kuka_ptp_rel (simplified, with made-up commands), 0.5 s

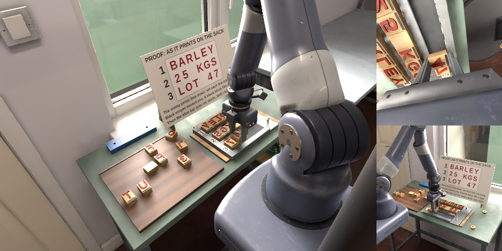R joints 26 45 114 0 20 64, 357 -142 50, 0 0 -100, -100 -1 0, 39. Torso joints 507. Base. Camera -56 364 621, 63 -46 -63, -64 -77 -8

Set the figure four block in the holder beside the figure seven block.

PTP_REL {A1 -0.59, A2 2.36, A3 -0.10, A4 0.10, A5 -2.46, A6 0.52}
GRIP(29.0)
